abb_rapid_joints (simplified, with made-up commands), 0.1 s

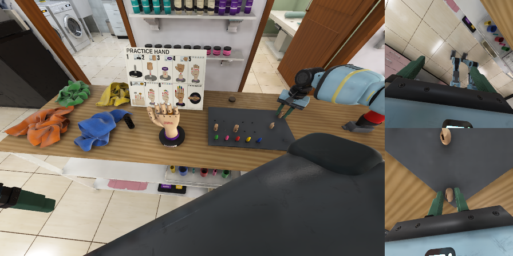R joints 102 81 -91 71 93 -75 -130, 428 -656 832, -1 0 -100, 87 50 -1, 28. L joints 125 66 -77 139 -72 101 -105, 327 263 1032, 0 0 -100, 0 -100 0, 110. Torso joints 411. Base. Head -24 51. Camera 181 -31 1311, 57 -26 -78, -41 -91 0
T_ROB_R: MoveAbsJ [101.6,80.8,-91.4,71.3,92.7,-74.6,-129.7], v10, fine, tool0;
T_ROB_R: g_MoveTo 27.8;
T_ROB_L: MoveAbsJ [124.9,66.3,-77.4,138.7,-71.9,100.7,-105.4], v10, fine, tool0;
T_ROB_L: g_MoveTo 110.0;
Set_torso [411.3];
Set_base [0.0,0.0,0.0];
Set_head [-24.1,51.1];

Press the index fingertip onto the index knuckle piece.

T_ROB_R: MoveAbsJ [101.4,80.7,-91.4,71.3,92.7,-74.4,-129.7], v10, fine, tool0;
